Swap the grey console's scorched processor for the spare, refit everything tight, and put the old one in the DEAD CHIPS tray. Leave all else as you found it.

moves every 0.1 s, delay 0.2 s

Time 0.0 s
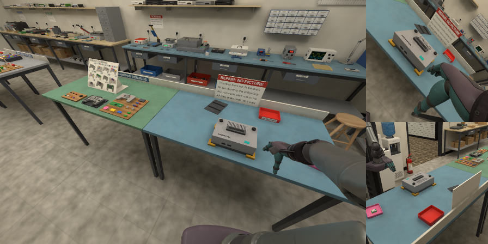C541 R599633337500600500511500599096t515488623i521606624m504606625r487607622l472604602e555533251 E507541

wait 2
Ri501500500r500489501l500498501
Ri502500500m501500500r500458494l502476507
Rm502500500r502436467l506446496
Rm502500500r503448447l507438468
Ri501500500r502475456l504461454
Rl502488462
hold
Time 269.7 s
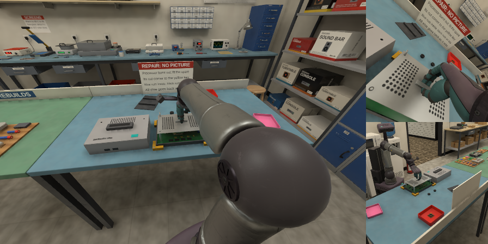C537 R497599384501600502486498599009t515534624i524558625m506558625r490542556l478542551e523533271 E476537

hold
R501499499
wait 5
Rt501509497i499495498m500495498
Rt500502500i500499500m500499500
Rt500498500i500502500m500502500
Rt500496500i500504500m500504500
R500499500t500493500i500508500m500509500r500499501l500499501
R499497499t500493500i500508500m500508500r500499502l500499504
R495486499t500497500i500505500m500505500r500499506l500499503
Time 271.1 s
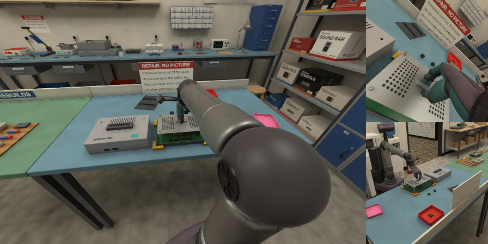C537 R497599384501600502486498599015t515531624i524561625m506561625r490542556l478542551e523533271 E476537

R487475498t500496500i500505500m500505500l501498505
R467473495t500489500i500512500m500512500l500500503
R447480493r500500502l500500503
R431489491499499500500r500500502l500500502
R425495490r500500502
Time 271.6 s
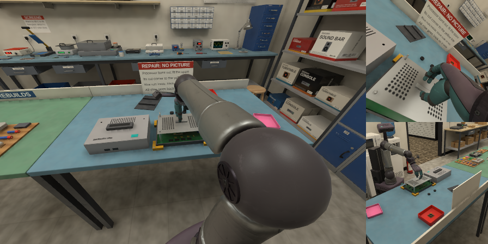C537 R492592383501600502486498599039t515520624i524574626m506574626r490541562l478540557e523533271 E476537

R423498490499500501500r500500502
R422500489r500500502l501500501
R421501489
R421502489
R422503490499500501500
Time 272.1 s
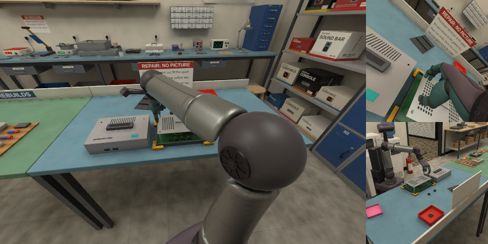C537 R463591379501600501486499599049t515515624i524579625m506579625r490541565l479539559e524535285 E476537

R423504490e471516551
R428504490e467518546
R437504491
R457502493
R477501496
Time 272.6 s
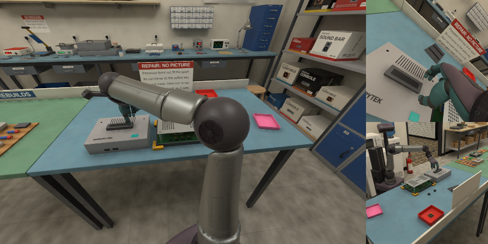C537 R432592376500600500486500599049t515515624i524579625m506579625r490541566l479539559e513540303 E476537

hold
hold
hold
hold
R501499499
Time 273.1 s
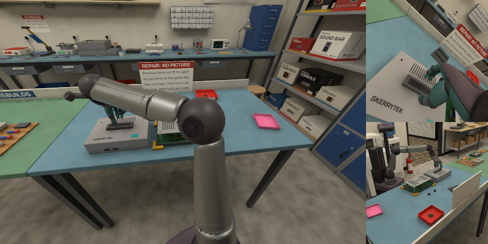C537 R424593374500600500486500599049t515515624i524579625m506579625r490541566l479539559e510542306 E476537

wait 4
R502498500
R503498500
hold
R502499500
hold
hold
R502508500
R502515500500499500500
R502520500
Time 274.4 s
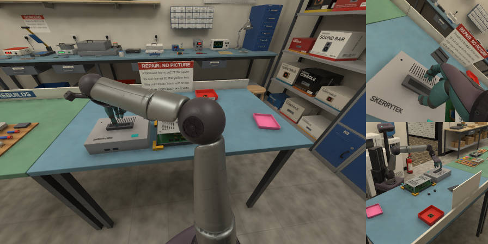C537 R424592374500600500486500599049t515515624i524579625m506579625r490541566l479539559e510542306 E476537

R502518500t500505500i500495500m500495500
R502514500
R502509500t500505500i500495500m500495500
R502505500500499500500t500504500i500495500m500495500
Rt500503500i500495500m500495500
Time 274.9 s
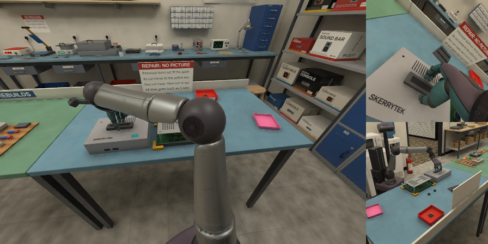C537 R424599375500600500485500599041t515518624i524575625m506575625r490541566l479539559e510542306 E476537

R501500499t500503500i500495500m500495500
Rt500503500i500495500m500495500
Rt499500500i500499500m500499500
Rt501515497i499493498m500493497r500500499l500500499
Rt503529491i498486496m499487494r500500497l500500497
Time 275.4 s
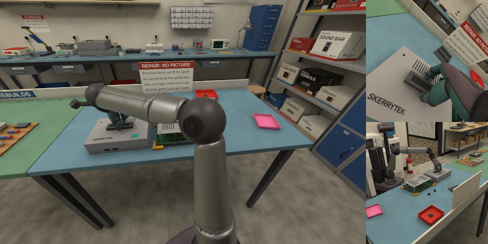C537 R425600375500600500484500599033t515521624i524569626m506569626r490541566l479539559e510542306 E476537

Rt504539485i498481494m499482492
Rr500500497
Rt504538485i498480493m499481492r500500497l501501498
Rl501501498
Rr500500497l501501498
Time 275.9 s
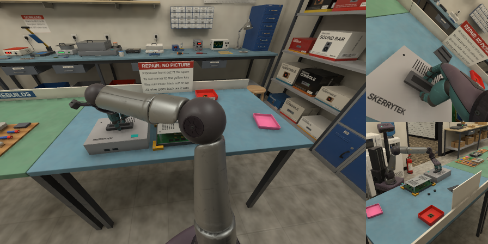C537 R424600374500600500484500599030t515524624i524568625m506568625r490541561l479540555e510542306 E476537

Ri497480494l500500498
Rr500501497l500500498
hold
Rm500481493r500501498l500501498
R502497500
R502486500r499501498
R503472500
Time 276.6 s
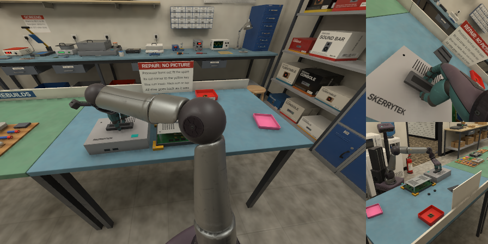C537 R424600374500600500484500599030t515524624i524568625m506568625r490541557l479541552e510542306 E476537

R507452500
R514438500e506497495
R526433502
R538435504
R550444506500501500500
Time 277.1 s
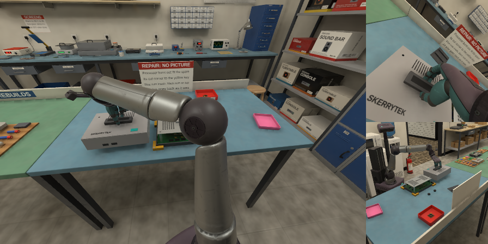C537 R427586375500600500484500599030t515524624i524568625m507568625r490542556l478541551e512541304 E476537

R559453507
R567464507
R572473508
R575483508
R576490509500501500500t506538485i497480493r500501500
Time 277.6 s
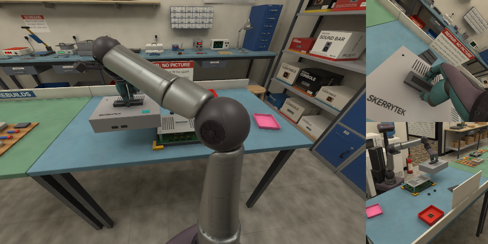C537 R450566378500600500485500599030t515524624i524568625m507568625r490542556l478541551e521537294 E476537

R576497509
R576502509
R576508509500501500500
R574513508
R564521507
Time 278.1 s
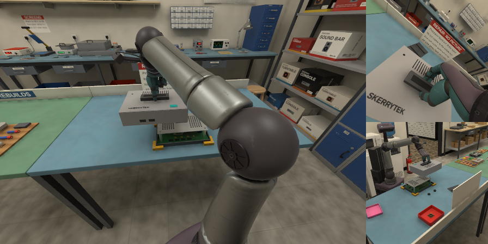C537 R476565382500600500486500599030t516523624i524568625m507568625r490543556l478541551e525534279 E476537

R551529505500501500500
R533536503
R518541501
R507543500
R502542499
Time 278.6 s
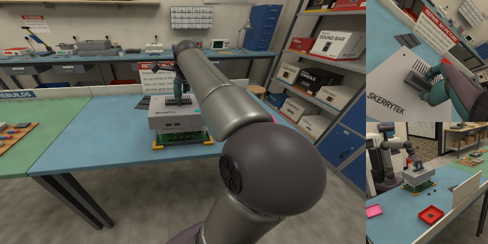C537 R497575384500600500487500599030t516523624i524568625m507568625r490543556l478541551e524533272 E476537

R500531499
hold
hold
hold
R501499499
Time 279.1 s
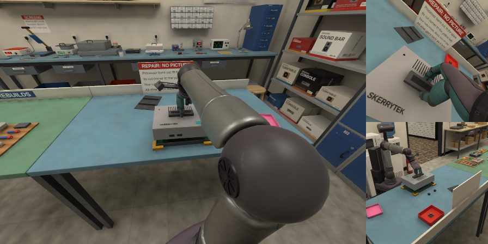C537 R497588384500600500487500599030t516523624i524568625m507568625r490543556l478541551e523533271 E476537

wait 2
R502499500500499500500
R502500500500498500500t503538484
R502502501
R502503500
R501504500500499500500
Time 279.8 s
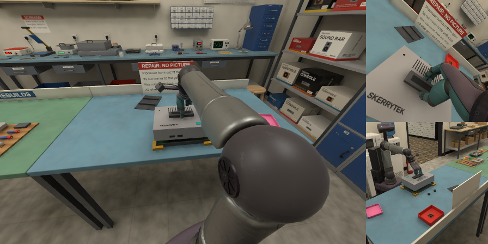C537 R498589385500600500485500599029t515524624i524568625m507568625r490543556l478541551e524533271 E476537

R501503499
R501502499500498500500
R501501499500497500500
R501500499500499500500
R501499499500501500500
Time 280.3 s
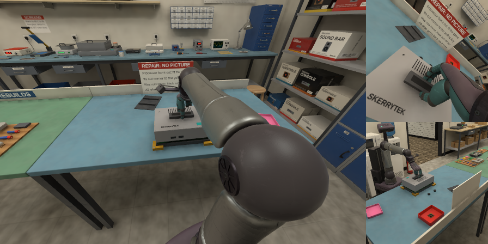C537 R498591385500600500484500599029t515524624i524568625m507568625r490543556l478541551e524533272 E476537

R500499499500504500500
R500500499500504500500
R500500499500502500500
R501501499500499500500
R501501500
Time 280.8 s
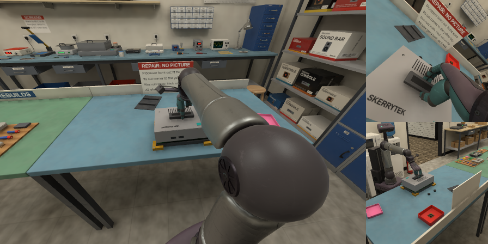C537 R498591385500600500486500599029t515524624i524568625m507568625r490543556l478541551e524533272 E476537

R501501500
hold
hold
hold
hold
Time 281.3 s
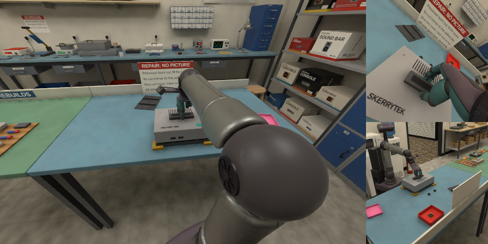C537 R498592385501600500485500599029t515523624i524568625m507568625r490543556l478541551e524533272 E476537

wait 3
R501500499
R501501499
R501503499
R501504499
R501505499
R501505499
R501504499
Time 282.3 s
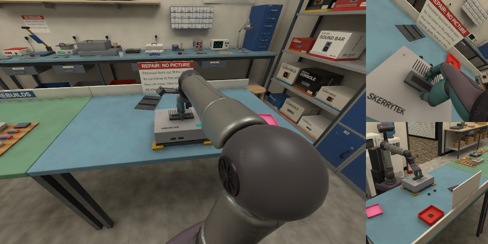C537 R498593385501600500485500599029t515523624i524568625m507568625r490543556l478541551e524533272 E476537

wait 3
R500501500t502520495i499490498m499490497
R500500500t500499500i500499500m500499500
Rt500498500i500502500m500502500
Rt500497500i500504500m500504500
R501500499t500492500i500510500m500510500r500499502l500499501
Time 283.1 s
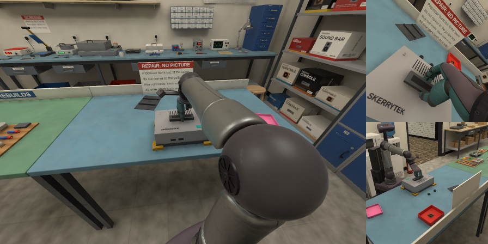C537 R498594385500600500485500599032t516521624i524569626m507569626r490543556l478541551e524533272 E476537

R501497499t500490499i499513499m500513499r500498504l500499504
R500486501t500494500i499513499m500512499r500499503l500499503
R498474507t500503500i499501500m499501500r500499508l501498507
R491473524t500515499i500491500m499491499r500499506l501499505e515502529
R485481544t500507500i500495500m500496500r500499505l501499504e523506554
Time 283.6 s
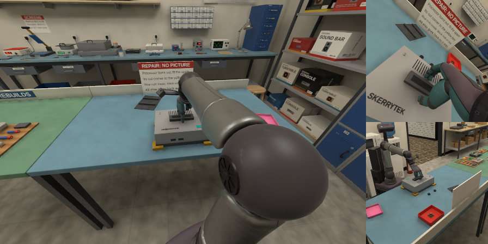C537 R498592385500600500485500599056t515512624i523583625m507583625r490541560l478540554e524533272 E476537

R479494560500501501500t500504500i500495500m500495500
R477503568t500502500i500498500
R475512569t501518496i499490499m500490498r500500498l500501498
R475519567t500504500i500498500m500498500r500501500l500501500
R476530562501501500500t501516496i500491498m500491498r500500498l500500499
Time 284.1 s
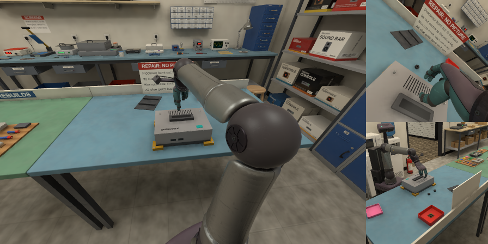C537 R490588406500600499486501599032t516526623i523573625m506573625r490540565l479539559e531538298 E476537

R479540556t499489502i501502500m500503501r500500502l500500501
R484549542501501500500i501502501
R490551528
R495538514
hold
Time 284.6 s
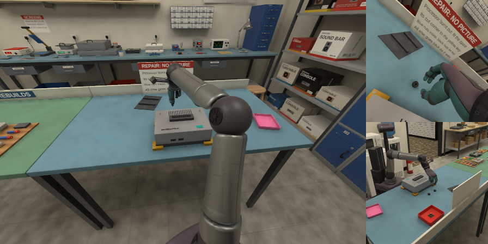C537 R482601426500600499486501599032t515524624i524571625m506572625r490540566l478539559e527549319 E476537

hold
R500501500
hold
R500500499
hold
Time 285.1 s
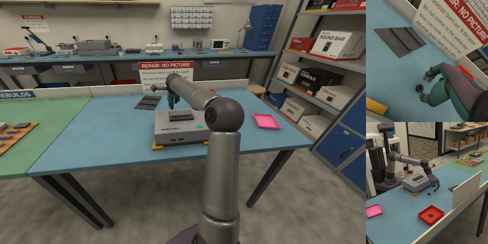C537 R481609428500600500487500599036t515521624i524572626m506573625r490540566l478540559e527550321 E476537

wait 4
R500499499
hold
hold
R500508499
R500516499e503503504
R500521499
R501519499t500505500i500494499m500496500
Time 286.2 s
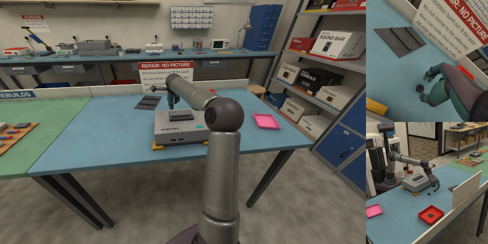C537 R481612428500600500487500599036t515521624i524572626m506573625r490540566l478540559e527550322 E476537

R501514499i500494499
R501510498t500505500i500495500m500496500
Rt500504500i500496500m500496500
R500503499t500503500m500496500
Rt500503500i500495500m500496500
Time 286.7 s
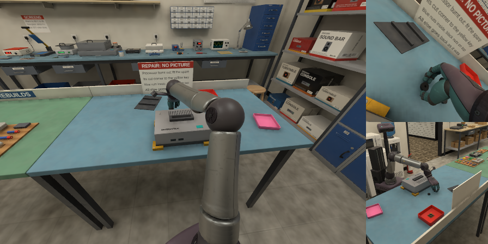C537 R481617428500600500487500599025t515527624i524566625m506568625r490540566l478540559e527551322 E476537

Rt500504500m500496500
Rt500499500i499500500m500496500
Rm500496500
Rt500502500i499498500m500501500
Rt501511498i499494499m500498499r500500498l501500499
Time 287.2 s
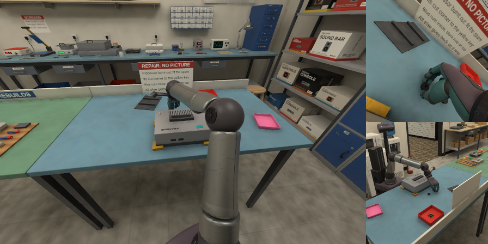C537 R481617428500600500487500599021t515527624i524564625m506563625r490540566l478540559e527551323 E476537

Rt502519495i499490497m500494497r500500497l501500497
R501500499t503523492i499489496m500490496
Rt503521493i499489496r500500497
Rt503521493i498488496r500500497l500500498
Rl501500498
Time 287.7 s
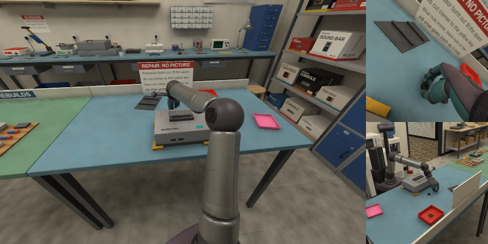C537 R481617428500600500487500599017t515530624i524562625m507562625r490540563l479540556e527551323 E476537

Rr500500497l501501498
Rr500500497l500501498
hold
R500498499r500501497l500500498
R500488499
R500474497500499500500l500501498
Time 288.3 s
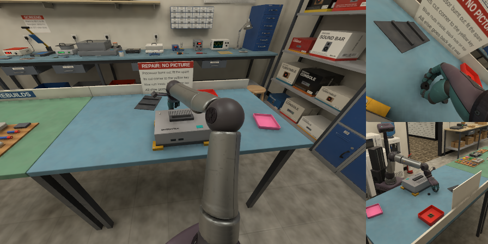C537 R481617428500600500487500599017t515530624i524562625m507562625r490540559l479541553e527551322 E476537

R497456492500493500500
R495444483500485500500r499501499
R490442471500473500500
R487447461500463500500
R483459454500455500500r500502499e531496487
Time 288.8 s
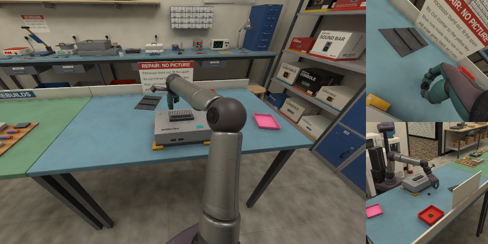C537 R480602424500600500475500597017t515530624i524562625m507562625r490542556l478542551e530549319 E476537

R482469450500452500500e532501492
R481480448500450501500
R481487448500450501500
R483496453500455501500
R486503460499462501500
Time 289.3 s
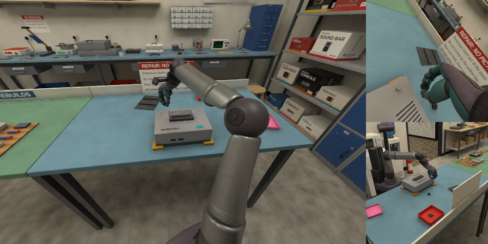C537 R474590408501600500427500569017t515530624i524562625m507562625r490543556l478542551e541548315 E476537

R491505473499474500500
hold
hold
R500500497
hold
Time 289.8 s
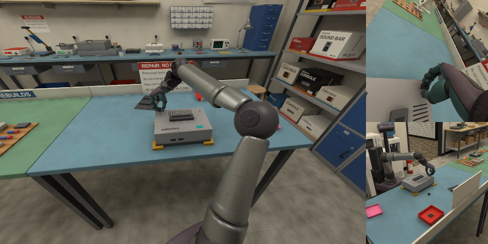C537 R469591395501600500406500534017t515530624i524562625m507562625r490543556l478542551e545550317 E476537

R500500499500500501500
hold
hold
hold
hold
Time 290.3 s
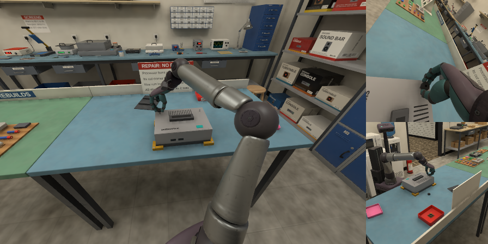C537 R469591395500600500406500533017t515530624i524562625m507562625r490543556l478542551e545551317 E476537

R500500499
hold
R500501500
hold
R501501500
R502501500
R502502499
R502502498
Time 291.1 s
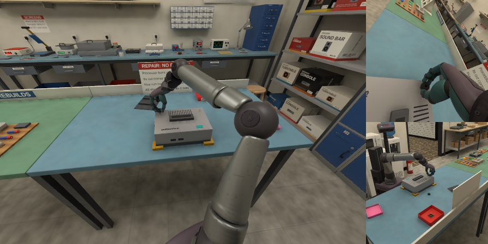C537 R469591395500600500406500533017t515530624i524562625m507562625r490543556l478542551e545551317 E476537

R501502497
R500502497
R499502497
R498501498
hold
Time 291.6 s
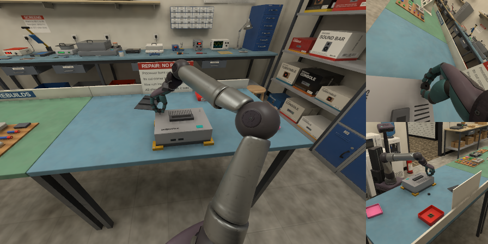C537 R469592395500600500406500533017t515530624i524562625m507562625r490543556l478542551e546551317 E476537

R498501500
hold
R500500501
hold
R501500499
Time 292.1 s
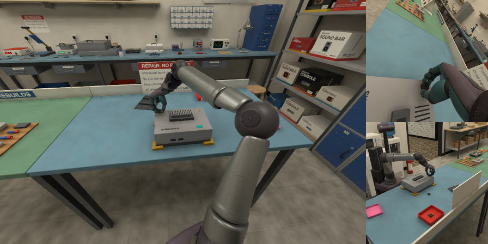C537 R469592395500600500406500533017t515530624i524562625m507562625r490543556l478542551e545551317 E476537

R501500499
hold
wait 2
R500500499
R500502499
R500504499
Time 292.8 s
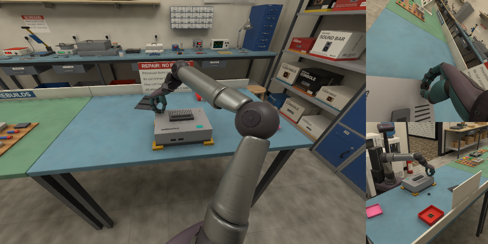C537 R469592395500600500406500533017t516530624i524562625m507562625r490543556l478542551e546551317 E476537

R501505499
R501504499
hold
R500502500
hold
R500499499
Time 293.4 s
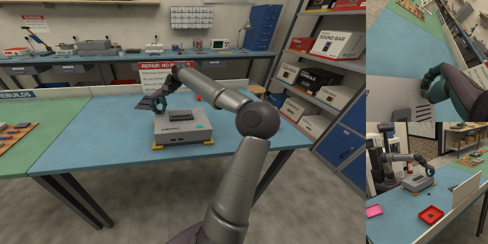C537 R469594395500600500406500533017t516530624i524562625m507561624r490543556l478542551e546551317 E476537

hold
hold
hold
Ri497487496m499493497
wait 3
R500500500500502500500
R500500500500518500500
R500500500500540499500
R500500499500558499500
R500500499501567499500
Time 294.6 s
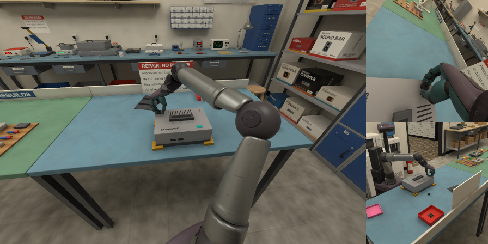C537 R469594395500600499415501553017t515530624i523562626m506561624r490543556l478542551e544548313 E476537

R501500499501569500500
R501499499502569501500
R501499500501569501500e462493488
R501499500501571500500
R501499500501567499500t503514496i499492497m500495498
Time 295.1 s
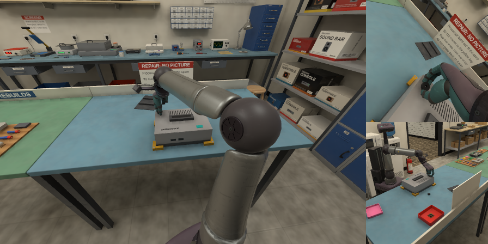C537 R469594395500600499481501598017t514530624i523562625m506562624r490543556l478542551e527537296 E476537

R501499500502550499500t501503499i500498499m500499499
R501499499502529499500t500498500i500502500m500501500
R501499499501513499500t501497500i500504500m500503500
Rt501497500m500503500
Rt501498500
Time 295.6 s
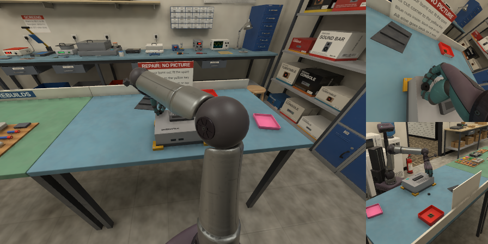C537 R469594395499600500541500591021t513527624i523564625m506563624r490543556l478542551e518539301 E476537

Ri500502500r500499501l500499501
Rt501500500m500501500r500499502
Rt501501500m500501501r500498506l501498505
Rm500502501r500499504l501499504
Rr500499507l501498504
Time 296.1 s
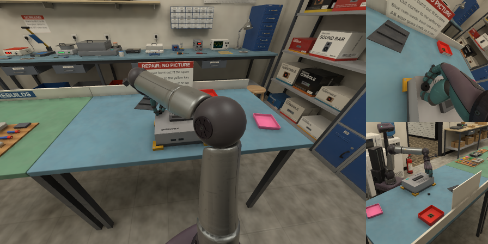C537 R469594395500600500543500590026t514526624i523567625m506566625r490542558l478540553e517539301 E476537

R500499502r500499505l500500504
R499500509l500500504
R498501515
R499501519t501501500r500500501
R501501519
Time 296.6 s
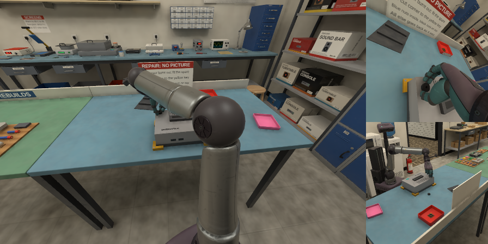C537 R468594397500600500543500590029t514523625i523567625m506567625r490540565l478539559e517540303 E476537

R507500517t501506499
R512500513t500508499
R517500508t499509499
R520500502t497510499
R520500495t495507499
